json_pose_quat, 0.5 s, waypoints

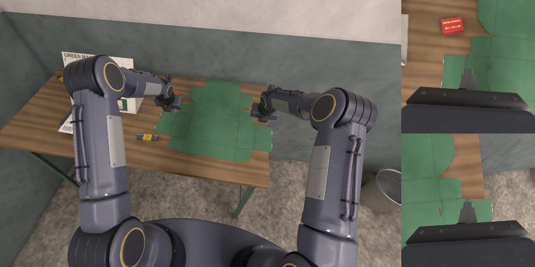R 684 -156 868, 36 -1 -93, -3 -100 0, 0. L 654 250 894, 39 -1 -92, -2 -100 0, 0. Base. Head 10 54. Camera 47 13 1582, 58 10 -81, 17 -98 0
{"right": {"position": [0.684, -0.156, 0.868], "rotation": [0.004, 0.983, -0.015, 0.181], "gripper": 0.000}, "left": {"position": [0.654, 0.250, 0.894], "rotation": [0.005, 0.979, -0.011, 0.201], "gripper": 0.000}, "base": [0.000, 0.000, 0.000], "head": [0.175, 0.944]}

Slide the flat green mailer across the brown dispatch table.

{"right": {"position": [0.715, -0.156, 0.844], "rotation": [0.004, 0.978, -0.015, 0.207]}, "left": {"position": [0.726, 0.260, 0.844], "rotation": [0.005, 0.966, -0.015, 0.259]}}
